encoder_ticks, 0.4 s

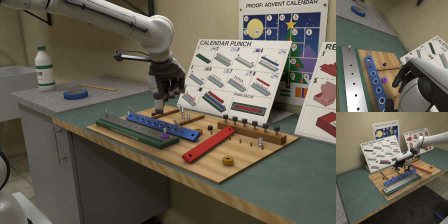R joints 10 3 108 27 57 -90, 606 35 935, 5 3 -100, 74 67 6, 20, tips 24 38 155, 24 95 156, 9 62 105, -14 57 94, -30 55 84. Torso joints 363. Base. Camera -57 -750 1229, 63 72 -28, 74 -67 -5
2161,2086,3282,2353,2698,1019,20,24,38,155,24,95,156,9,62,105,-14,57,94,-30,55,84,363,0,0,2048

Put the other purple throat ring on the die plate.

2136,2204,3161,2331,2836,838,19,24,38,155,24,95,156,9,62,105,-14,57,93,-30,55,84,363,0,0,2048
